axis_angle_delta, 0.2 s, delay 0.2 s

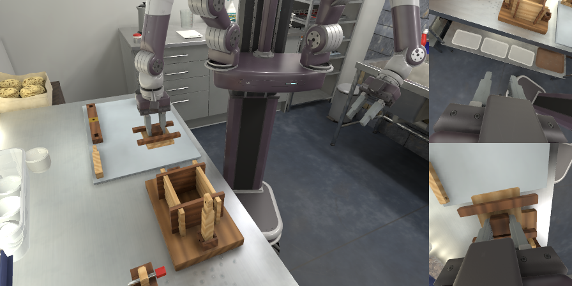R 324 -420 182, 0 -1 -100, -37 93 -1, 35. L 397 205 273, 31 -59 -75, -89 -46 0, 36. Base. Camera 1088 -285 673, -81 7 -58, 5 100 4

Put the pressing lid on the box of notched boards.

right position: 9.0 5.0 0.6; rotation: 0.62 -0.79 0.00 0.6; gripper: 0.0
left position: 0.0 0.0 0.0; rotation: -0.92 0.02 -0.39 0.1
base: 0.0 0.0 0.0
